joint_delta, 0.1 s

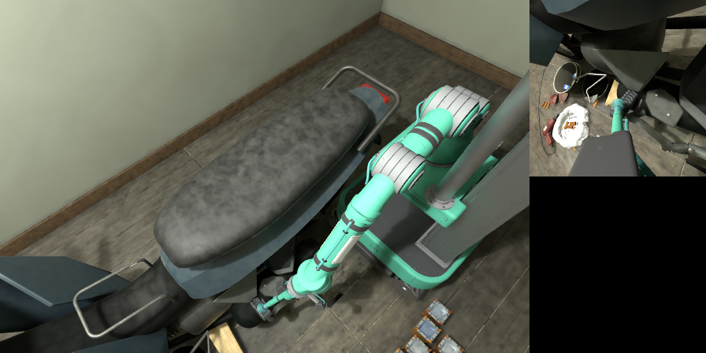R joints -93 55 37 50 -73 21 122, 103 790 371, 26 52 -81, 53 -78 -34, 40. Torso joints 271. Camera -103 857 1538, 45 -31 -84, -64 -76 -6

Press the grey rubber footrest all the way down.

R492534473498526491490500 T502
